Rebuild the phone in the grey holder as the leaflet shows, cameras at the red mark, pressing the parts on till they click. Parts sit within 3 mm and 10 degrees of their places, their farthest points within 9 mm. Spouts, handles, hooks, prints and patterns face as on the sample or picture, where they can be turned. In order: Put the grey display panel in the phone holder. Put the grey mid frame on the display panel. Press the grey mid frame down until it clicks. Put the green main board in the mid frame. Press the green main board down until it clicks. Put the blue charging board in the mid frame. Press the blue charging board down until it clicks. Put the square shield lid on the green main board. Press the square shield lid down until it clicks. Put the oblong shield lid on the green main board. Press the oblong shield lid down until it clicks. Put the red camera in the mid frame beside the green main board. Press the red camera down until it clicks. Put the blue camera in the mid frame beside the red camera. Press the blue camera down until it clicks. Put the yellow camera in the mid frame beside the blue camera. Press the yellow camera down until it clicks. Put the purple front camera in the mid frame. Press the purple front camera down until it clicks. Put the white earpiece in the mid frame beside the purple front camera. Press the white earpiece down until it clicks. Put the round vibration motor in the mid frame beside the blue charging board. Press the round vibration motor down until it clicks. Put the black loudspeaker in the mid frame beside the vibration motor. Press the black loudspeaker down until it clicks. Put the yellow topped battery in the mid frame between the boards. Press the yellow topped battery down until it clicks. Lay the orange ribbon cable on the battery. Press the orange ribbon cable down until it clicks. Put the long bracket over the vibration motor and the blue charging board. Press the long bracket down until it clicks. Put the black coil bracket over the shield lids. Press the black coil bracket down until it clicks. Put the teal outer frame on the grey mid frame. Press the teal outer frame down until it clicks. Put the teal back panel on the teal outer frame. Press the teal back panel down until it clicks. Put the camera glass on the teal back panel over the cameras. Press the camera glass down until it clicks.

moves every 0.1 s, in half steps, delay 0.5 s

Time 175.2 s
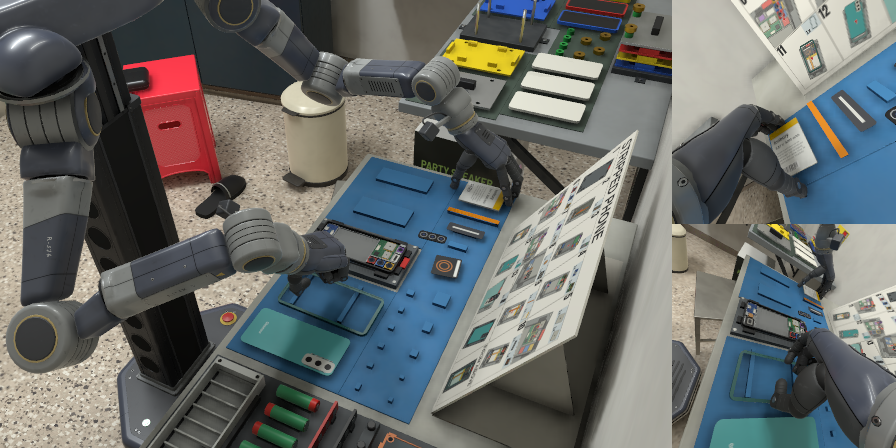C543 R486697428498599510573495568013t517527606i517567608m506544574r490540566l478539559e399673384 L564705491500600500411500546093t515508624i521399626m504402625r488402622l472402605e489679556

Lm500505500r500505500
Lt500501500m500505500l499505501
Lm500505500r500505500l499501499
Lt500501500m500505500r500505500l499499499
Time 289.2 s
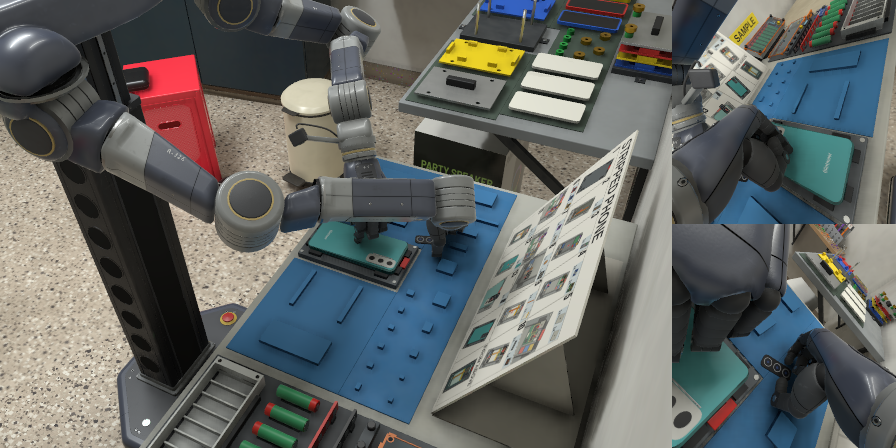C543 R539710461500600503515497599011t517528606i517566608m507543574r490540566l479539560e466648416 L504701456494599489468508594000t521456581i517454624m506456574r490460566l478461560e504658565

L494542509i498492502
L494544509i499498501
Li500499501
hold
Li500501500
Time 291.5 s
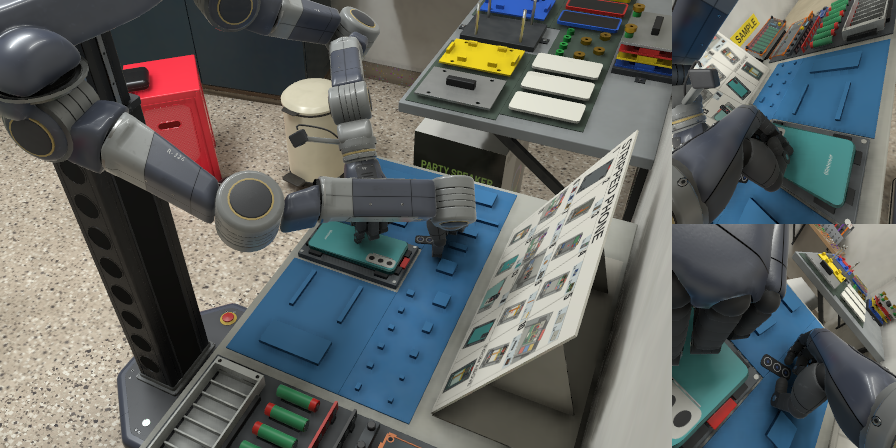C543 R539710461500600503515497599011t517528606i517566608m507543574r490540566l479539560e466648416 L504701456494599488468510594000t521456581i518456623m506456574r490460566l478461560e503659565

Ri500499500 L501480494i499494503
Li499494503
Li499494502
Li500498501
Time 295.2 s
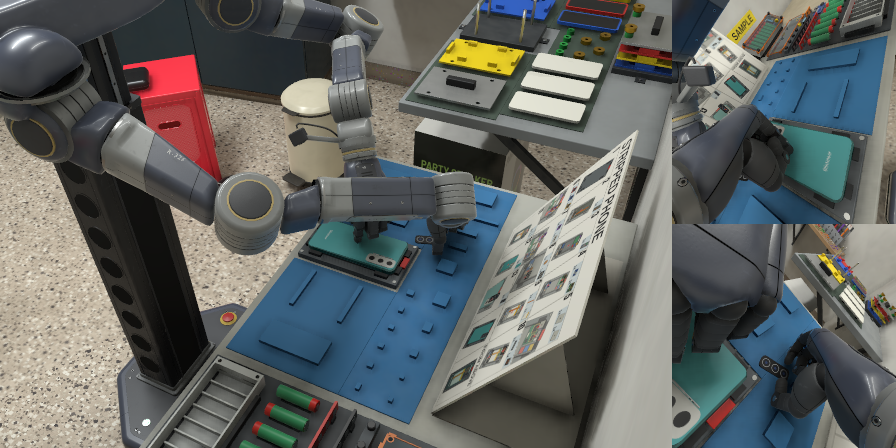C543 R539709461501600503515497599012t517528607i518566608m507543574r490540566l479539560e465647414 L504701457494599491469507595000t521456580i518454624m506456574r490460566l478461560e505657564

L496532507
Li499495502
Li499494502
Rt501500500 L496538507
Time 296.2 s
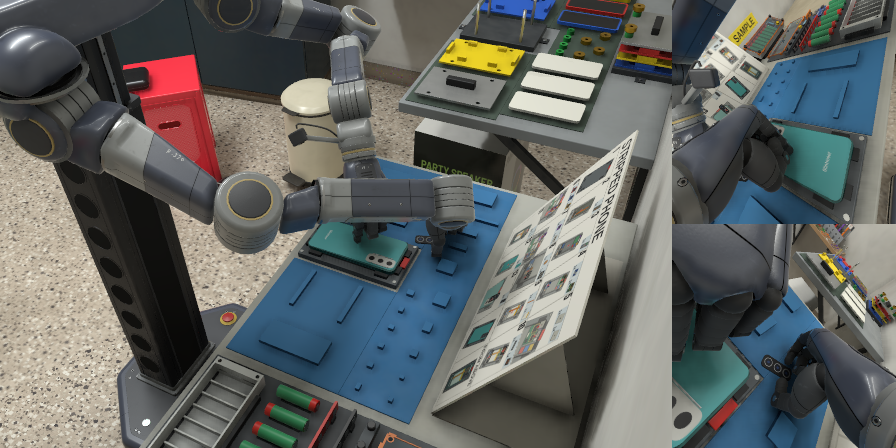C543 R539710461501600503515497599011t517528606i518566608m507543574r490540566l479539560e466648415 L504701456494599489469509595000t521456580i518455623m506456574r490460566l478461560e504658565

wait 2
Li498492503
hold
Rt500500501 Li498491503
Rt500500501 Li498491502
Rt499500500
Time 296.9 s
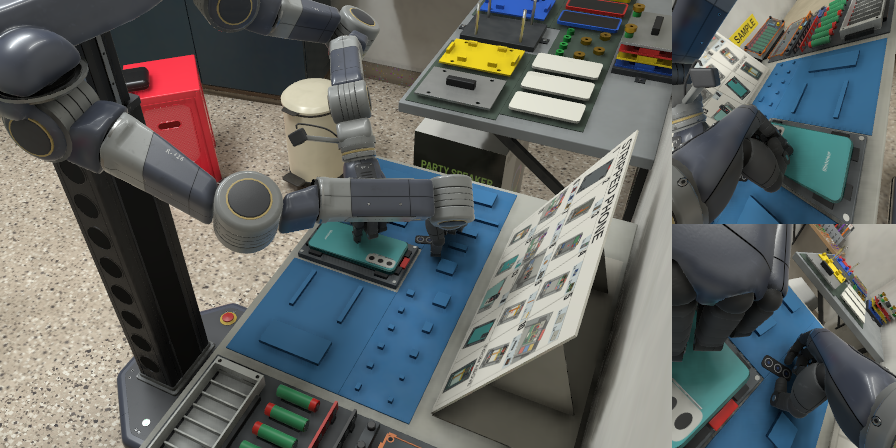C543 R539710461501600503515497599011t518528607i518566608m507543574r490540566l479539560e466648415 L504701457494599488469509595000t521456580i518455623m506456574r490460566l478461560e504659565

L496538509i498489503
L496524507
L496506507i498489503
L497488503i498490503
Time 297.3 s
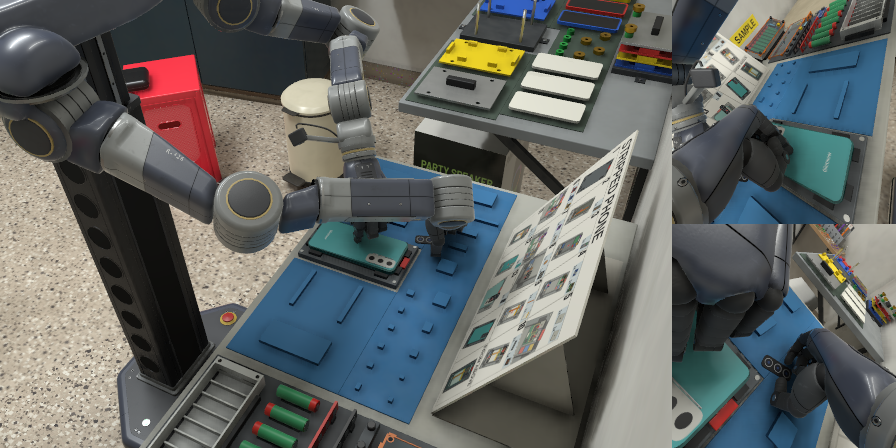C543 R539710461501600503515497599011t518529607i518566608m507543574r490540566l479539560e466648415 L504701456494599488469509595000t521456581i518455624m506456574r490460566l478461560e504658565

L503484495e515482489
L505484489i500501500
L502490492i501506498
hold
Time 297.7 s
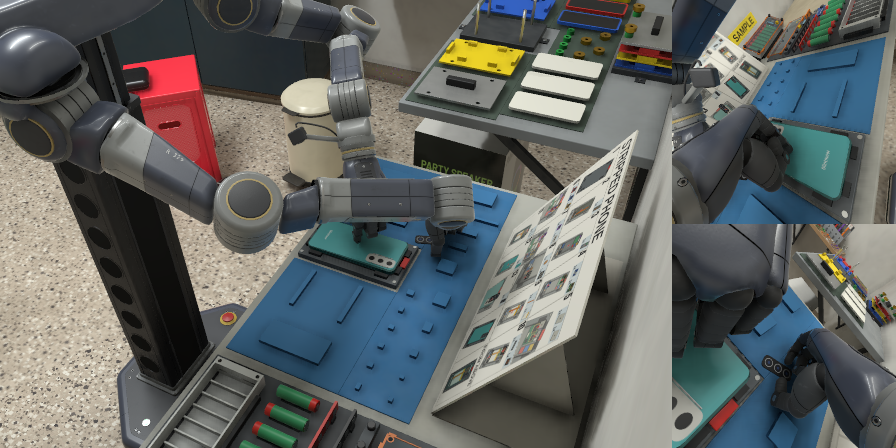C543 R539710461501600503515497599011t518529606i518566608m507543574r490540566l479539560e466648415 L503701457494599490469507595000t521456581i517451625m506456574r490460566l478461560e504658565

Rt500499500 Li501505499
Rt500499501 Li501504499
R498498500 Li501504499
R498492500t500499501 Li500501500
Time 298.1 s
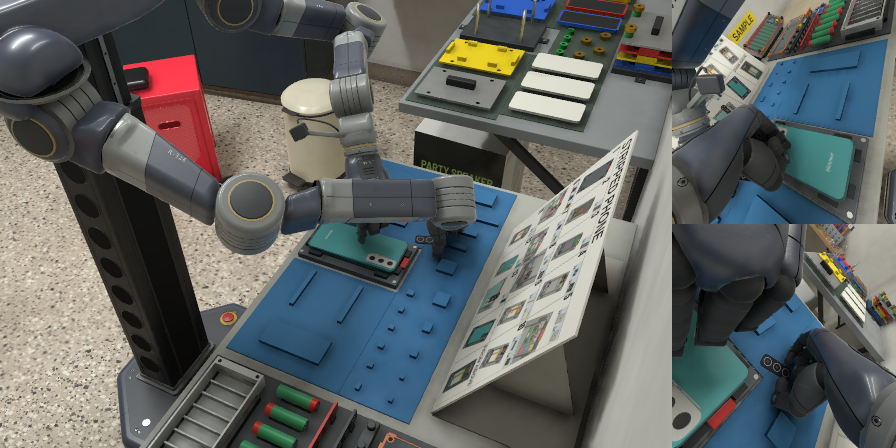C543 R539710461501600503515497599011t517529606i518566608m507543574r490540566l479539560e465648414 L504698456493599492469505595000t521456581i516445627m506456574r490460566l478461560e506655563

R496486499 L500502500
R496482499
R496482499 L498500500
Rt500500499
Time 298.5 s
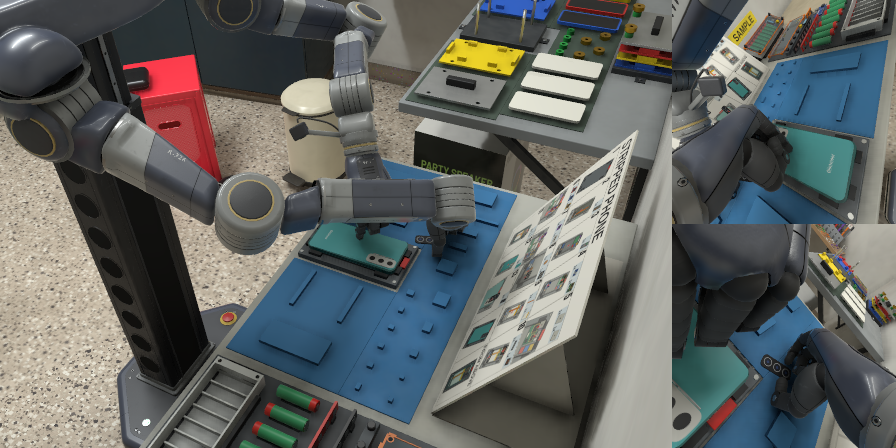C543 R539710461501600503515497599011t517529606i518566608m507543574r490540566l479539560e465648414 L505698456494599492469505595000t521456581i517452625m506456574r490460566l478461560e507655563

hold
hold
R498502501 L496508501
R498506501 L493516503
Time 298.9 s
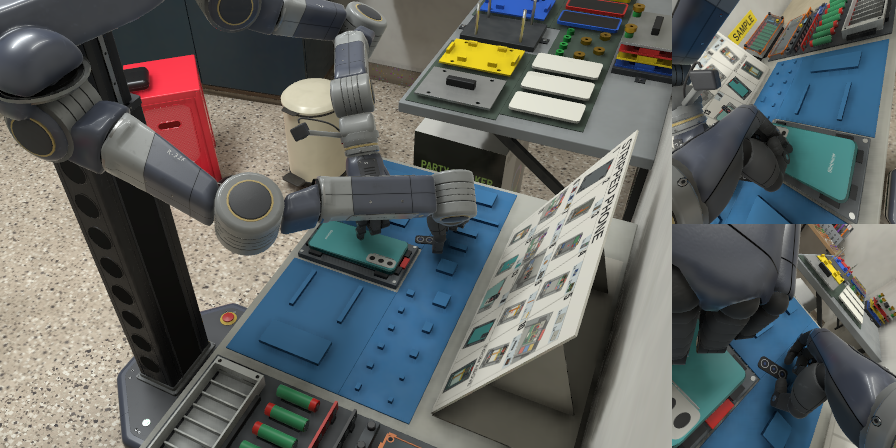C543 R539708461501600503515497599012t517528607i518566608m507543574r490540566l479539560e465647414 L505698456494599492469505595000t521456581i517452625m506456574r490460566l478461560e507655563

R496510501 L495522503
R496514499 L496524501
R496512499 L495526503502500500500
R498510500 L494532507
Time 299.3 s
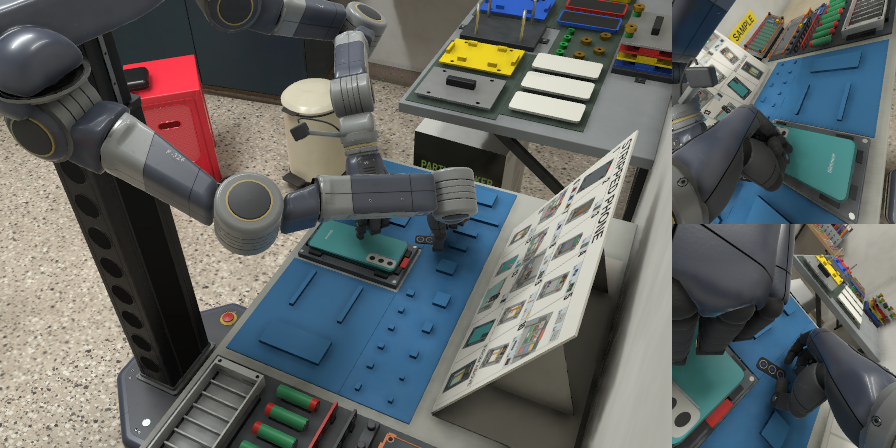C543 R539707461501600503515497599011t517528606i518566608m507543574r490540566l479539560e465647413 L505698456494599492469505595000t521456581i517452625m506456574r490460566l478461560e507655563

L494532507
hold
Li499497501
hold
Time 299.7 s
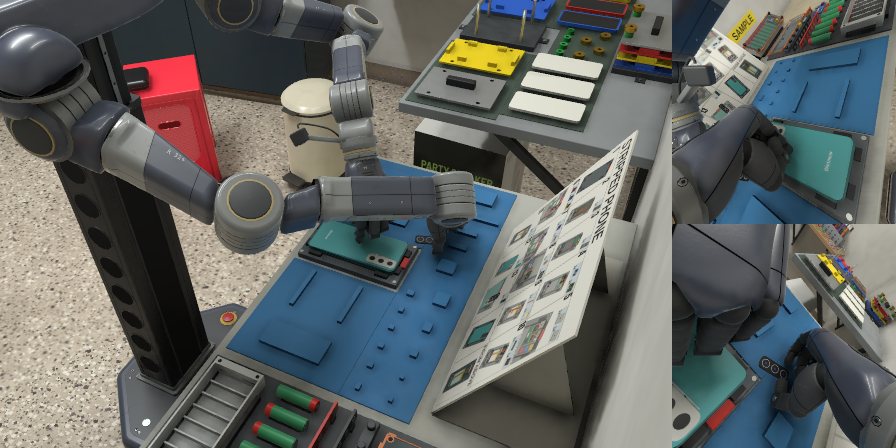C543 R539709461501600503515497599011t517528606i518566608m507543574r490540566l479539560e465647414 L505701456494599491469507595000t521456581i517454624m506456574r490460566l478461560e505657564

L494532507i499496501
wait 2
Li499495502
hold
R500500498
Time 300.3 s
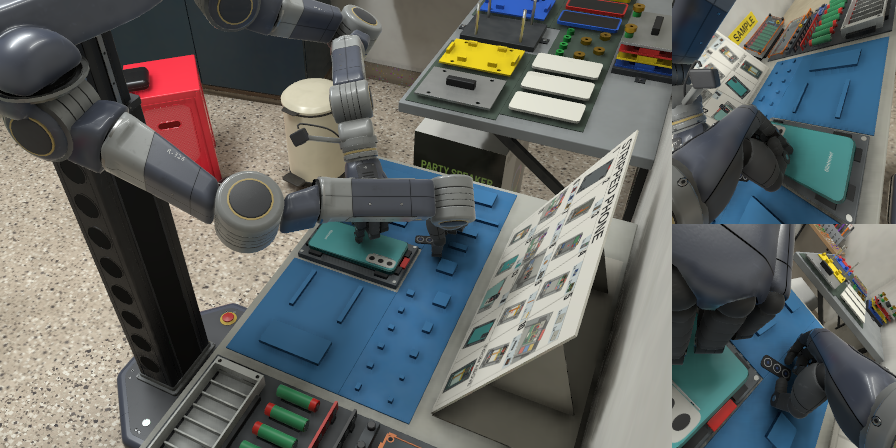C543 R539710461501600503515497599011t517528606i518566608m507543574r490540566l479539560e466648415 L504701456494599490469508595000t521456580i518454624m506456574r490460566l478461560e504658565

hold
Li499494502
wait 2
L496538507i499493502
L496544509
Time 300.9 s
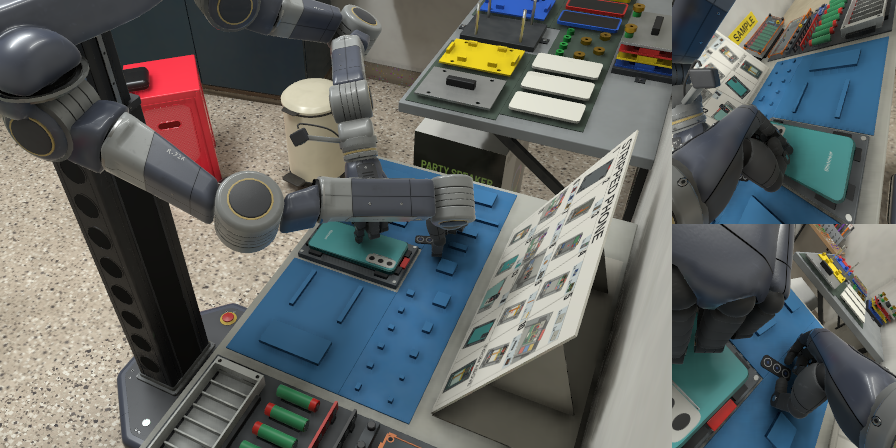C543 R539710461501600503515497599011t517528606i518566608m507543574r490540566l479539560e466648415 L504701456494599490469508595000t521456580i517454624m506456574r490460566l478461560e504658565

hold
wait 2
L496546507
hold
L494546509
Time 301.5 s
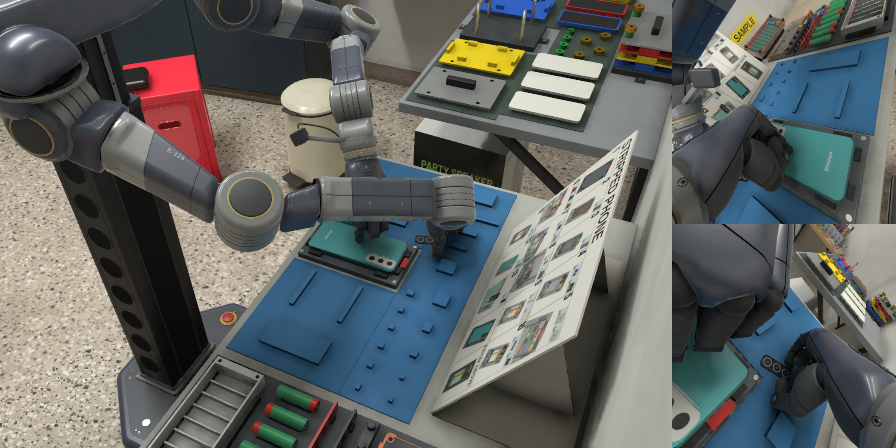C543 R539710461501600503515497599011t517528606i518566608m507543574r490540566l479539560e466648415 L504701456494599489469509595000t521456580i518454624m506456574r490460566l478461560e504658565

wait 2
L494538509
L494526509
L496508507i499492502
L497490503i499492502
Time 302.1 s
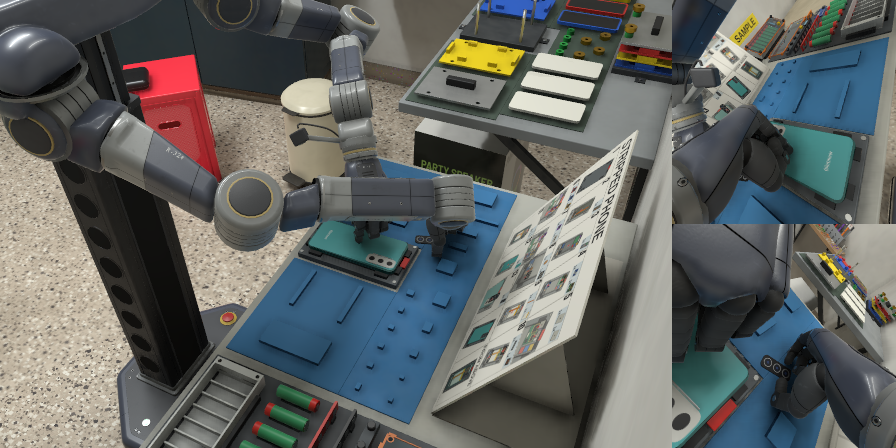C543 R539710461501600503515497599011t517528606i518566608m507543574r490540566l479539560e466648416 L504701457494599489469509595000t521456581i518454624m506456574r490460566l478461560e504658565

Rt500500501 L499484496i499494501
L500482490i499498500
L500490492i500502499
Li500502499
Li500499500
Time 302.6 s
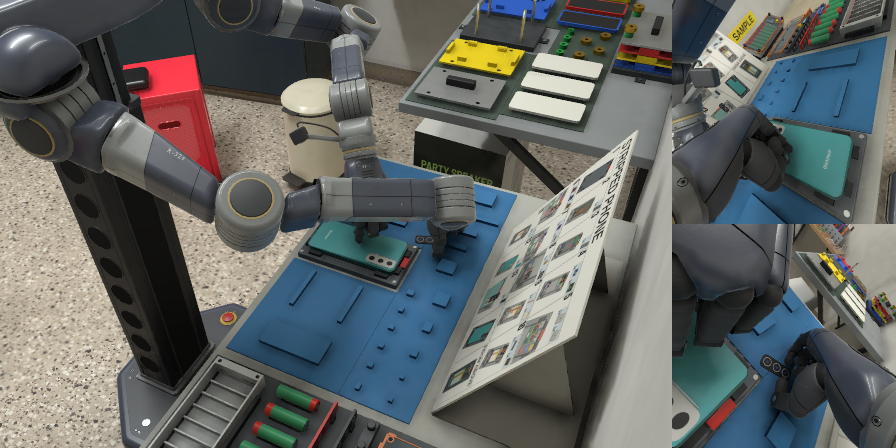C543 R540711461501600503515497599011t517528606i518566608m507543574r490540566l479539560e466648415 L504701457493599491469506595000t521456581i517450625m506456574r490460566l478461560e504658565

Li500498501
L498500500500498500500i500498501
L500500498500494500500
L503500497500490500500e503500495
